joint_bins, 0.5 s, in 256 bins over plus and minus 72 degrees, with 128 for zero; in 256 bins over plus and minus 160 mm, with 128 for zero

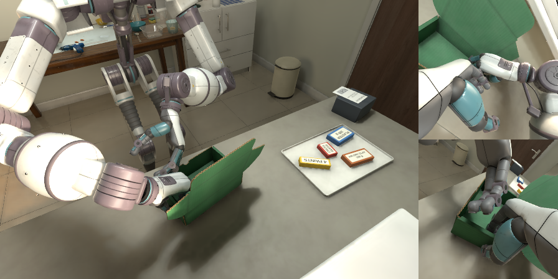R joints 77 43 -57 84 95 -73 -64, 736 -193 811, 1 -1 -100, -3 100 -1, 16, tips 22 36 152, 29 72 154, 6 74 153. L joints 53 14 -49 117 20 -69 126, 637 -214 932, 14 -94 -30, -76 -30 58, 71, tips 21 -12 153, 30 -103 154, 6 -103 154. Torso joints 455. Base. Camera 1101 -300 1420, -61 39 -69, 58 82 -5

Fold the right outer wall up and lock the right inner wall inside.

128 128 128 128 128 128 128 2 128 128 128 128 128 128 128 129 128 128 128 128 128 128 128 128 152 128 128 128 128 128 128 128 128 128 128 128 128 128
